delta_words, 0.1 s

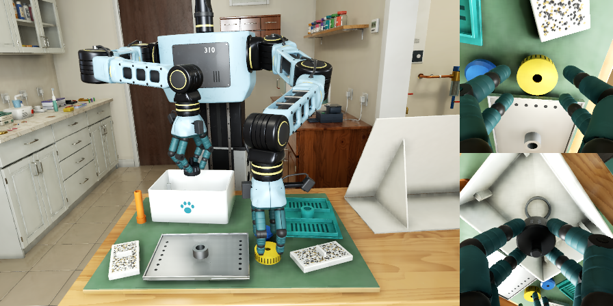R -112 272 794, -1 100 1, 75 0 66, 22, tips 19 -19 130, 19 19 130, -19 18 130, -19 -19 130. L 61 359 574, 0 100 0, 3 0 -100, 55, tips 19 36 131, 19 -36 131, -19 -36 131, -19 36 131. Base. Camera 416, -1 29 96, 100 4 0

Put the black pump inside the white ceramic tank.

R right 2 down 6 away 3 ccw 1 close 15t499516493i500471486m500473487r500528486 L right 0 open 1t500500500i500500500m500500500r500500500 B500500500
